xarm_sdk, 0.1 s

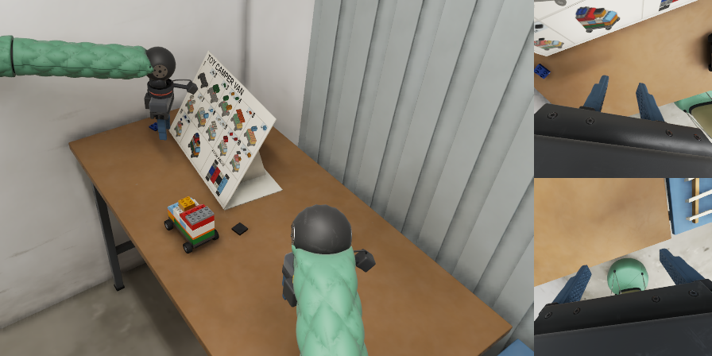R 732 -105 255, 0 0 -100, 0 -100 0, 110. L 736 669 145, -1 -1 -100, -48 -88 1, 45. Base. Camera 407 -499 993, 38 66 -65, 89 -46 5
right.set_servo_cartesian([732.0, -104.9, 255.3, 179.9, 0.1, 0.0])
right.set_gripper_position(850)
left.set_servo_cartesian([736.2, 669.3, 144.7, 179.3, 0.0, -28.7])
left.set_gripper_position(351)
base.move(0.0, 0.0, 0.0)

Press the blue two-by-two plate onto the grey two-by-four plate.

right.set_servo_cartesian([731.8, -104.8, 255.4, 179.9, 0.1, 0.0])
left.set_servo_cartesian([745.7, 732.8, 121.4, 179.7, -0.1, -11.6])
